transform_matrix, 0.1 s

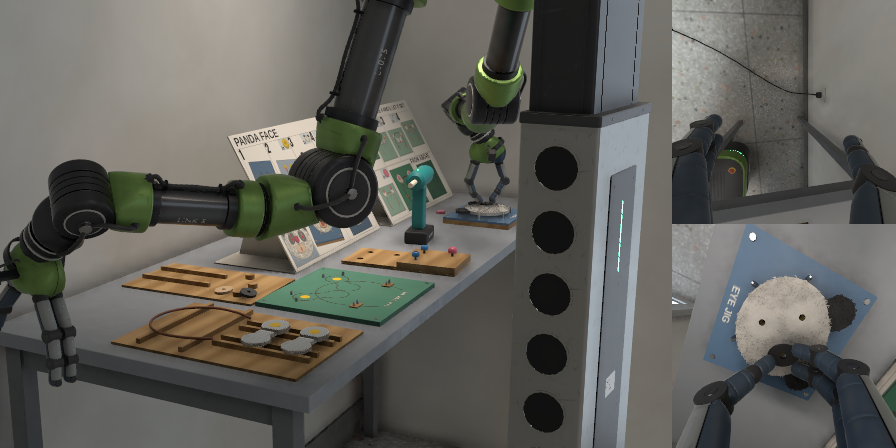R 369 -713 54, -1 3 -100, 79 62 1, 17, tips 0 -18 145, 12 17 147, -12 14 147. L 391 646 67, 12 12 -99, 99 -1 12, 126, tips 0 75 145, 12 -74 147, -12 -74 147. Base. Camera -563 1332 495, 55 -81 -23, -83 -56 0
right matrix: -0.619 0.786 -0.008 0.369 0.785 0.619 0.030 -0.713 0.028 0.013 -1.000 0.054; gripper: 0.017; thumb: 0.000 -0.018 0.145; index: 0.012 0.017 0.147; middle: -0.012 0.014 0.147
left matrix: -0.001 0.993 0.120 0.391 0.992 -0.013 0.122 0.646 0.123 0.119 -0.985 0.067; gripper: 0.126; thumb: 0.000 0.075 0.145; index: 0.012 -0.074 0.147; middle: -0.012 -0.074 0.147
base: 0.000 0.000 0.000

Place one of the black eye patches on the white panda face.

right matrix: -0.618 0.786 -0.008 0.369 0.785 0.618 0.030 -0.712 0.028 0.013 -1.000 0.052; gripper: 0.002; thumb: 0.000 -0.013 0.144; index: 0.012 0.013 0.146; middle: -0.012 0.009 0.145
left matrix: -0.001 0.993 0.120 0.391 0.992 -0.013 0.122 0.645 0.122 0.120 -0.985 0.068
